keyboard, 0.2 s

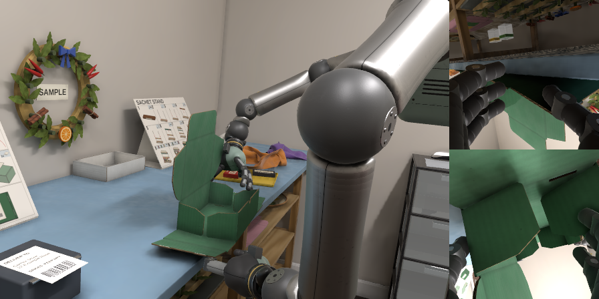R 31 330 1150, -11 64 -76, 91 -25 -34, 120, tips 0 -66 145, 23 63 147, 0 72 144, -23 62 147. L 33 385 781, -39 25 89, -92 -20 -34, 39, tips 0 29 145, 23 -28 147, 0 -28 147, -23 -28 146. Base. Camera 391, 2 18 98, 100 -8 0

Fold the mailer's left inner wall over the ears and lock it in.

R> x14 L> d1 r24 w3 k2 e2 index 0 1 0
